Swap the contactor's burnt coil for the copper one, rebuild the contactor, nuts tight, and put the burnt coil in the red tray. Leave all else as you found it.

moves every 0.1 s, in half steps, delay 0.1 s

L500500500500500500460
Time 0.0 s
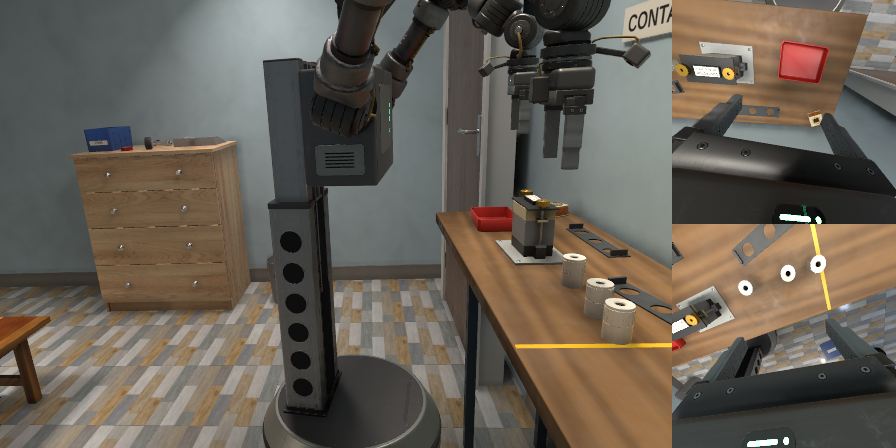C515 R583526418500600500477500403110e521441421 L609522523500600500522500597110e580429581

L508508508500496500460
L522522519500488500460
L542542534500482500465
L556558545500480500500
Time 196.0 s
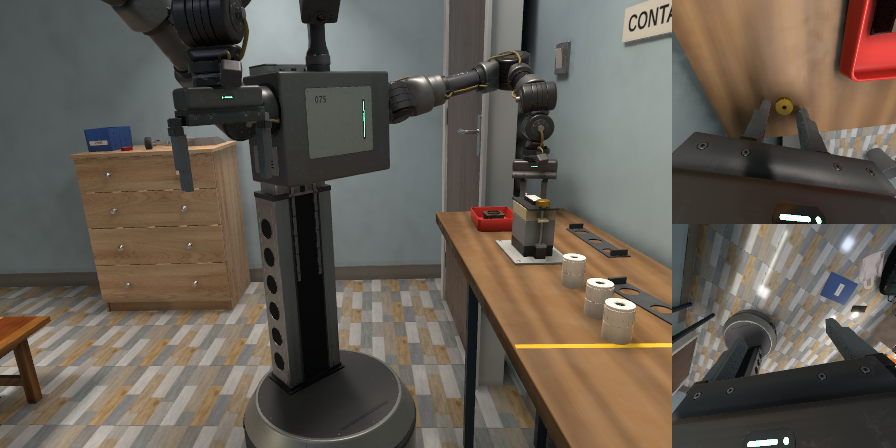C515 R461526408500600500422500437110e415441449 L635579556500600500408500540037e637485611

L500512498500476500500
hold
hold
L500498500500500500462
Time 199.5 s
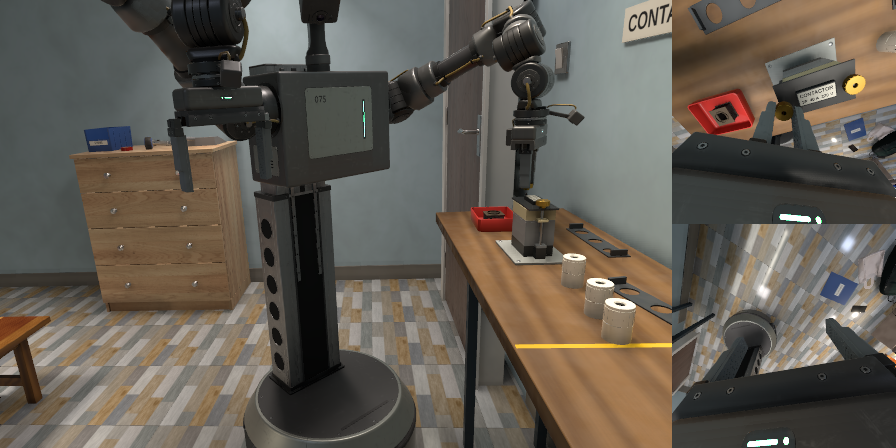C515 R461526408500600500422500437110e415441449 L603550492500600500445500417024e617462550

L500498500500386500500
L498504500500400500500
L500514500500428500500
L502520500500450500500e503508497
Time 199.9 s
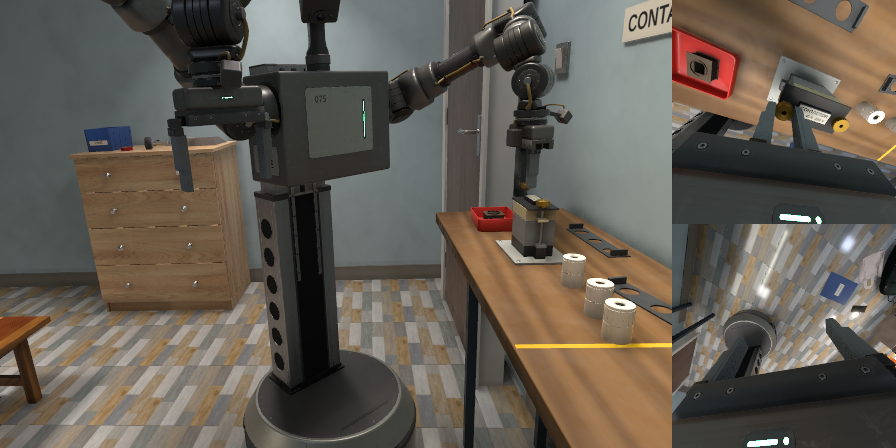C515 R461526408500600500422500437110e415441449 L603550492500600500513500401024e618464550

L502518500500458500500e495494497
L500512500500468500500e495494497
hold
L500504500
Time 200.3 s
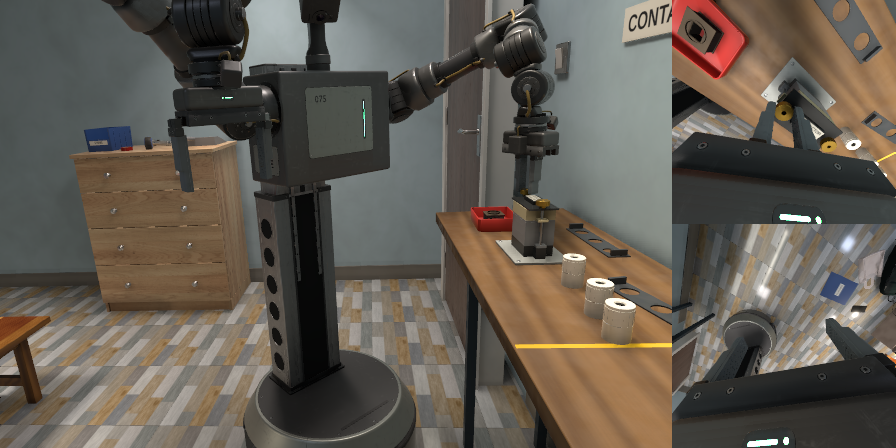C515 R461526408500600500422500437110e415441449 L603553492500600500544500410024e617464549

hold
hold
L500504500500542500500
L500504500500586500500
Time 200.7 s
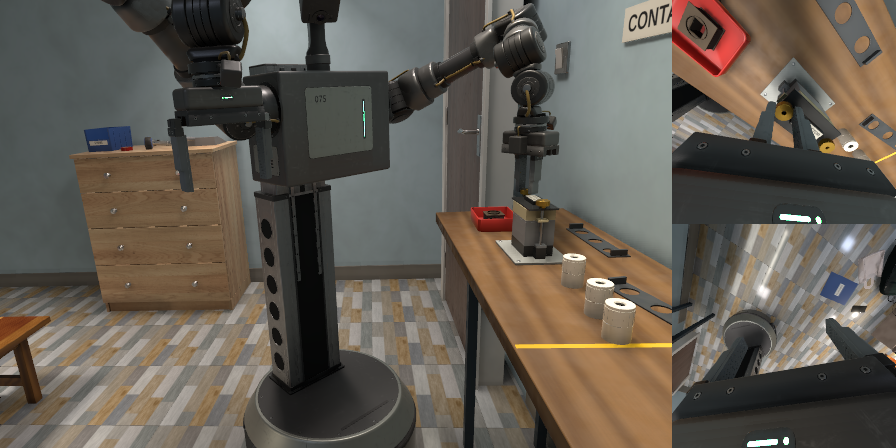C515 R461526408500600500422500437110e415441449 L603553492500600500542500409024e617464549

L500504500500612500500e490482500
L500504500500616500500
L500504500500616500500
L500502500500616500500
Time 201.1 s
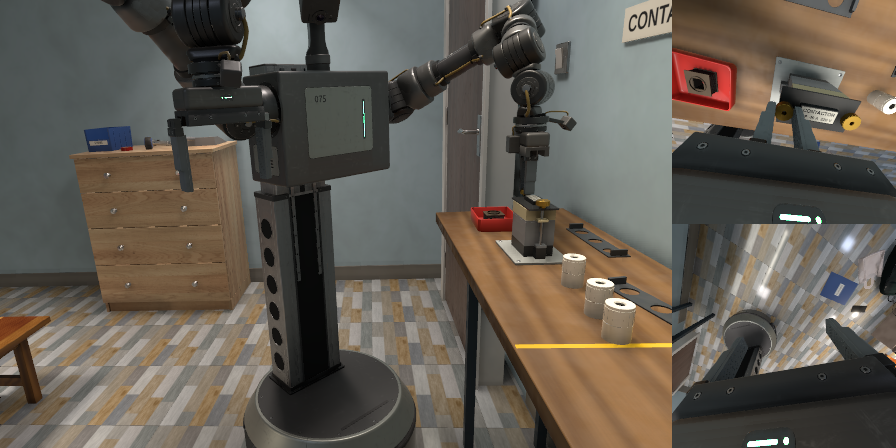C515 R461526408500600500422500437110e415441449 L603553492500600500470500405024e615460549

L500502500500616500500e486480497
L500502500500616500500e494492499
L500502500500616500500
L500502500500614500500e500504498
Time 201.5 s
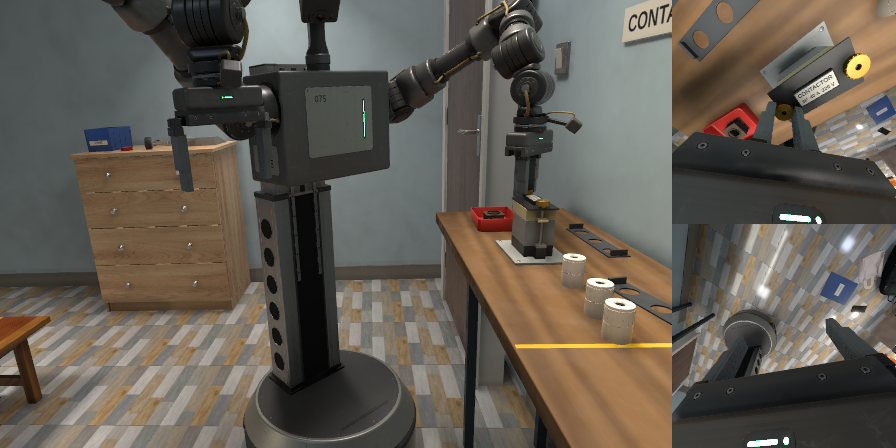C515 R461526408500600500422500437110e415441449 L603553492500600500410500456024e614458549

L500502500500614500500
L500502500500614500500
L500502500500614500500e502504498
L500502500500614500500
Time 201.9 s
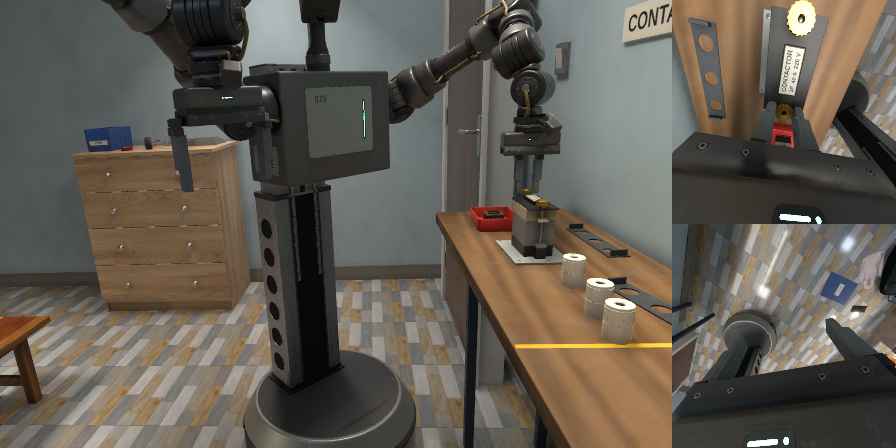C515 R461526408500600500422500437110e415441449 L603553492500600500403500524024e613457549

L500502500500614500500e504508499
L500500500500612500500
L500500500500614500500e500502500
L500500500500614500500e502506498
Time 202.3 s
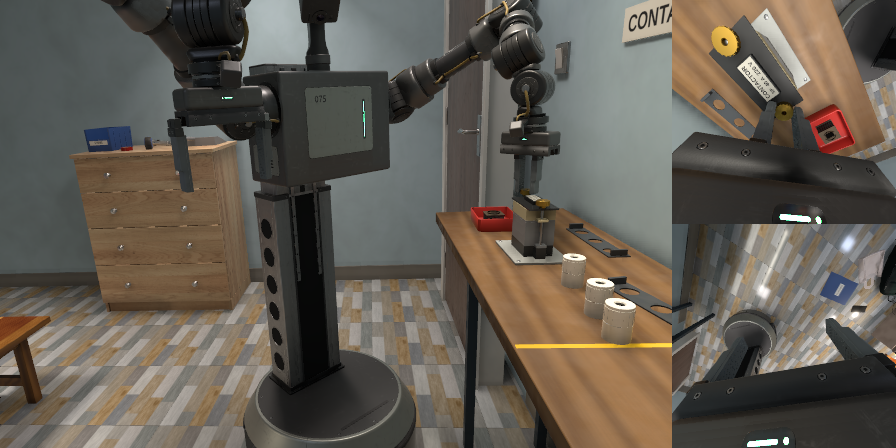C515 R461526408500600500422500437110e415441449 L603553492500600500449500586024e613458549

L500500500500614500500
L500500500500606500500
L500500500500570500500
hold
